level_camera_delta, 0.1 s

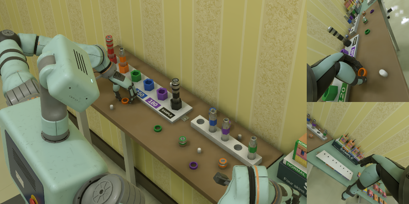R 207 908 632, 0 100 0, 82 0 57, 81, tips 13 -10 103, 18 89 104, 3 90 105. L -161 1224 1360, 0 100 0, -98 0 18, 22, tips 13 -21 105, 20 -57 106, 5 -55 105. Base. Camera 1237, -3 67 74, 100 5 0

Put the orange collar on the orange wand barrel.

R500500501500500500500 L500501500500500500484t501492498i499505499m500502499 B500500500
